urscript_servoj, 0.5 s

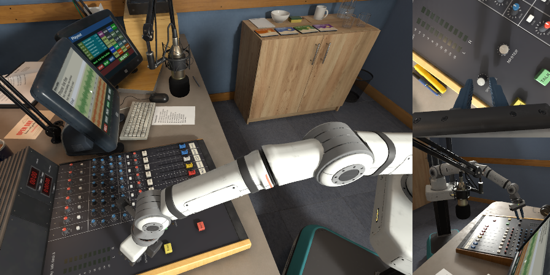R joints -41 74 41 1 46 -139, 681 537 826, 24 22 -94, 1 -97 -23, 29. Torso joints 520. Camera 407 627 1483, 38 -60 -70, -84 -54 0
servoj([-0.7100, 1.2997, 0.7109, 0.0154, 0.7942, -2.4229])
rq_move(188)
set_torso([0.520])

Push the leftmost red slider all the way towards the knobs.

servoj([-0.6873, 1.0116, 1.2814, -0.2832, 0.4135, -2.5053])
rq_move(212)
